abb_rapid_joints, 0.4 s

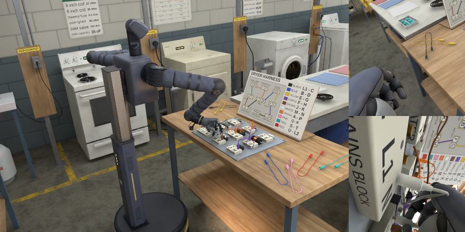R joints 76 30 -142 115 23 -114 92, 387 -340 42, -1 -89 -45, 100 -1 0, 0, tips 17 36 106, 19 56 108, 6 45 62, -10 43 56, -22 42 51. L joints 80 121 -84 123 119 -51 -12, 319 432 271, -6 -33 -94, -99 17 0, 13, tips 17 -27 106, 18 -67 108, 6 -44 74, -10 -40 66, -21 -39 60. Torso joints 816. Base. Camera -594 -1679 865, 42 82 -38, 87 -48 -8
T_ROB_R: MoveAbsJ [76.1,30.4,-142.4,115.2,22.8,-114.0,91.6], vmax, fine, tool0;
T_ROB_R: g_MoveTo 0.0;
T_ROB_R: Set_thumb [16.5,35.8,105.6];
T_ROB_R: Set_index [18.6,56.0,107.7];
T_ROB_R: Set_middle [6.1,45.5,62.1];
T_ROB_R: Set_ring [-10.5,43.2,56.2];
T_ROB_R: Set_little [-22.1,41.9,51.0];
T_ROB_L: MoveAbsJ [79.6,120.8,-84.1,122.6,119.5,-51.1,-11.8], vmax, fine, tool0;
T_ROB_L: g_MoveTo 13.5;
T_ROB_L: Set_thumb [17.2,-26.8,106.4];
T_ROB_L: Set_index [17.6,-66.8,108.0];
T_ROB_L: Set_middle [6.3,-43.6,74.5];
T_ROB_L: Set_ring [-10.1,-39.7,65.8];
T_ROB_L: Set_little [-21.5,-39.1,59.7];
Set_torso [816.5];
Set_base [0.0,0.0,0.0];

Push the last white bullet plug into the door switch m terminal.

T_ROB_R: MoveAbsJ [74.8,29.7,-142.4,114.0,22.5,-113.4,91.8], vmax, fine, tool0;
T_ROB_R: Set_thumb [21.2,58.0,90.5];
T_ROB_R: Set_index [23.9,35.5,91.4];
T_ROB_R: Set_middle [6.1,45.4,62.2];
T_ROB_R: Set_ring [-10.6,43.2,56.1];
T_ROB_R: Set_little [-21.7,41.9,51.1];
T_ROB_L: MoveAbsJ [79.5,120.7,-84.0,122.6,119.4,-51.2,-11.6], vmax, fine, tool0;
T_ROB_L: Set_thumb [17.2,-26.6,106.2];
T_ROB_L: Set_index [17.6,-67.0,108.0];
T_ROB_L: Set_middle [6.3,-43.7,74.2];
T_ROB_L: Set_ring [-10.2,-39.8,64.9];
T_ROB_L: Set_little [-20.7,-39.1,59.3];
